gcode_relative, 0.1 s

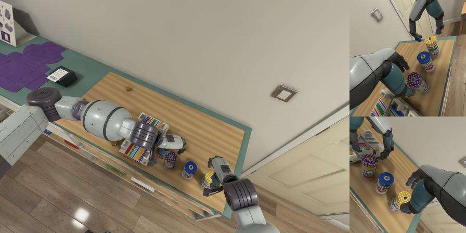R 582 -361 178, 1 -1 -100, 94 34 1, 66, tips 21 14 153, 30 102 155, 5 100 154. L 590 -146 177, 1 0 -100, -73 68 -1, 67, tips 21 -14 154, 30 -100 155, 6 -101 155. Base. Camera 280 -222 944, 55 16 -82, 42 -90 10

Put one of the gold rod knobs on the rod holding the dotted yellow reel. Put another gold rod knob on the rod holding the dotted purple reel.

T1 G91 G1 X-1.3 Y21.2 Z3.3 A0.0 B0.2 C0.8 S73.1
T2 G91 G1 X12.1 Y17.4 Z0.5 A0.0 B0.2 C0.9 S73.3
